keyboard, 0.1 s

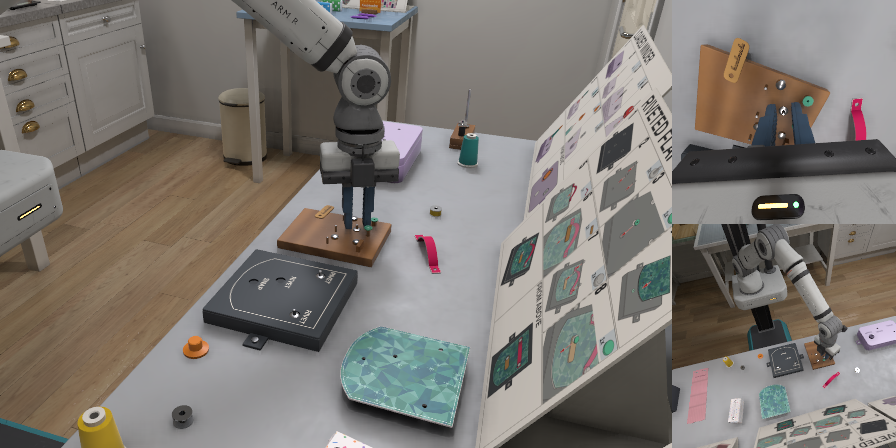R 41 439 791, 1 100 1, 99 -1 10, 17. Camera 472, 1 49 87, 100 -2 0

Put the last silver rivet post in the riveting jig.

> x17
